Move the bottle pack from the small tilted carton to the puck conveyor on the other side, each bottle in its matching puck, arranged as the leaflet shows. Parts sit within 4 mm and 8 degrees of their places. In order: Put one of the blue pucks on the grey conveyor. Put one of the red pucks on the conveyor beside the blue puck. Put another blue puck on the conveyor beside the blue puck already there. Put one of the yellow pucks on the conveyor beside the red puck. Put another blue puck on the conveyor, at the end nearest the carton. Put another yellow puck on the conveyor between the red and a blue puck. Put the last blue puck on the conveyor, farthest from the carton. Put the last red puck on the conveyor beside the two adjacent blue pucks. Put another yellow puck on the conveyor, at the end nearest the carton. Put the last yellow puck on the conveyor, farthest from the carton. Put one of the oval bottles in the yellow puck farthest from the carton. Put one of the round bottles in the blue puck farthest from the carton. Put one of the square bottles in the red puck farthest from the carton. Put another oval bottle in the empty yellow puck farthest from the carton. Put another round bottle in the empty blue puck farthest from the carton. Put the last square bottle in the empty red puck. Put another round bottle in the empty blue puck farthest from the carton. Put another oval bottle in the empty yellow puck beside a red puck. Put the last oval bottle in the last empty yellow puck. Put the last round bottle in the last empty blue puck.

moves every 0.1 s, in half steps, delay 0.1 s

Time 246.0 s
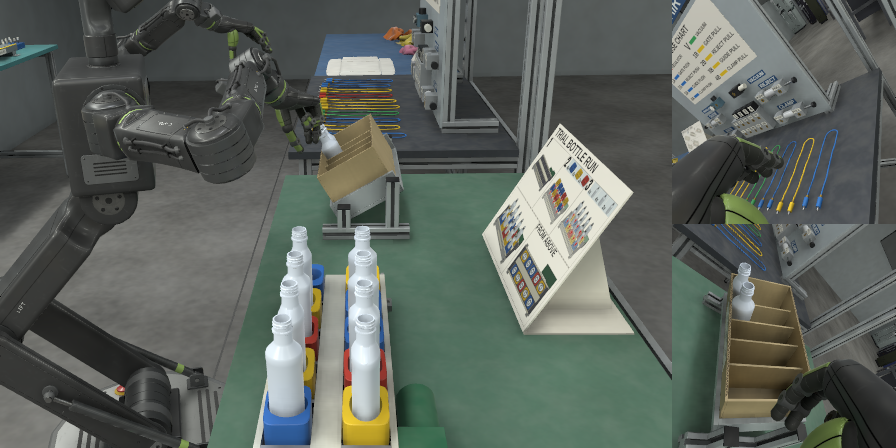C523 R483602605529596500549485586033t515523625i524571625m506571625r490540566l479540559e454576507 L441579734526595517420531448096t515512623i521394624m504394625r487393622l472396602e349579744

R497502610499500489500e569488619
R497502610500500490500e556486616
R495502609500500490500e544488619
R495502609499502489500e534490621
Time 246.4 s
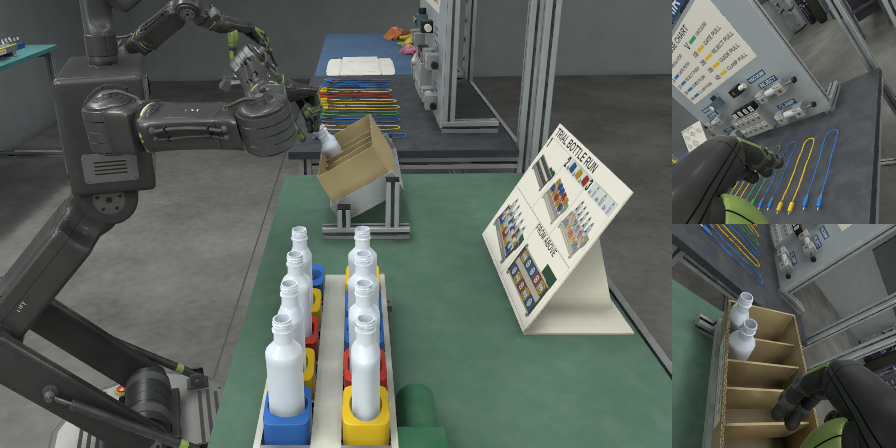C523 R483603630536593499549482586033t515523625i524571625m506571625r490540566l479540559e469573532 L441579734525595517420531448096t515512623i521394624m504394625r487393622l472396602e349579744

R497502607500502487500e522494620
R497502607500500490500e510492616
R497502607499500492500
R497500607500500490500
